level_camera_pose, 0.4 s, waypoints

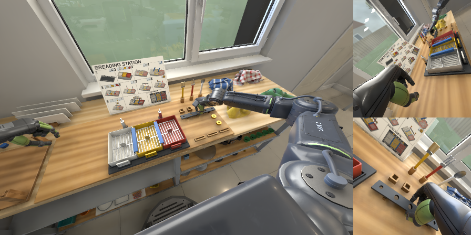R 138 535 522, 0 100 1, -35 -1 94, 13, tips 15 26 124, 15 65 125, 6 44 72, -10 40 64, -21 39 58. L -475 390 235, 14 97 21, -55 25 -80, 9, tips 15 -30 125, 16 -64 125, 6 -43 74, -10 -40 66, -21 -39 60. Base. Camera 1371, 0 75 66, 100 0 0
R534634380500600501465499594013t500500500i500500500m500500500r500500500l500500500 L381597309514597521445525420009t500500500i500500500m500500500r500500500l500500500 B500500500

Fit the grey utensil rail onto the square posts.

R534629380501600501465500594000t500508499i501494498m500500496r500500495l501501496 L381598309515597521445526420009t500500499m501500499r500500499
